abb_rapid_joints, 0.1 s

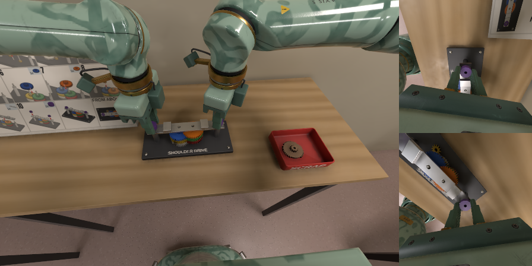R joints 117 28 -97 112 -112 102 -10, 459 -79 85, 0 0 -100, 87 -49 0, 24. L joints 122 29 -103 114 131 -95 8, 458 90 86, 1 0 -100, 98 -22 1, 24. Torso joints 202. Base. Camera 201 -7 403, 57 -5 -82, -9 -100 0
T_ROB_R: MoveAbsJ [116.7,27.6,-97.2,111.6,-112.2,102.0,-9.8], vmax, fine, tool0;
T_ROB_R: g_MoveTo 23.8;
T_ROB_L: MoveAbsJ [122.1,29.2,-103.2,113.6,130.6,-95.5,8.0], vmax, fine, tool0;
T_ROB_L: g_MoveTo 23.9;
Set_torso [202.1];
Set_base [0.0,0.0,0.0];

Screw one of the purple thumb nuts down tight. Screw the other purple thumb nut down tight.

T_ROB_R: MoveAbsJ [114.3,27.7,-94.6,111.6,-115.2,104.9,18.7], vmax, fine, tool0;
T_ROB_R: g_MoveTo 15.4;
T_ROB_L: MoveAbsJ [117.2,29.9,-97.7,113.7,130.6,-101.8,-17.5], vmax, fine, tool0;
T_ROB_L: g_MoveTo 14.9;
